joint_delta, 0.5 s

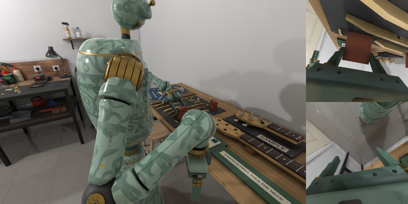R joints -16 39 18 142 154 165 138, 242 -361 86, -1 1 -100, 18 98 1, 110. L joints 18 64 -54 130 55 -30 5, 348 131 68, 40 -71 -57, 87 49 0, 74. Torso joints 382. Base. Camera 101 -662 511, 7 90 -42, 99 -10 -4

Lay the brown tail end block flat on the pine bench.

R501500499500500500500500 L497496497493496506494490 B500500500
